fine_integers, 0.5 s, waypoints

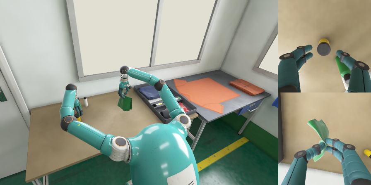R 547 2 1012, -1 0 -100, -31 95 1, 0, tips 0 -6 143, 12 9 145, -12 8 145. L 628 380 891, 0 0 -100, 91 43 0, 64, tips 0 41 146, 12 -40 147, -12 -40 147. Base. Camera -370 435 1727, 70 -45 -55, -49 -87 8
54682,242,101248,4915,-30913,-68,0,0,-596,14266,1151,870,14512,-1152,834,14497,62840,37978,89118,16838,26518,26,6384,0,4071,14563,1152,-4026,14657,-1151,-4019,14661,0,0,0

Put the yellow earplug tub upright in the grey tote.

54680,240,101255,4912,-30912,-66,0,0,1064,13356,1151,-642,13798,-1151,-554,13866,62902,38018,86422,16829,26513,35,6161,0,4019,14463,1151,-3915,14656,-1152,-3908,14661,1,16,-1
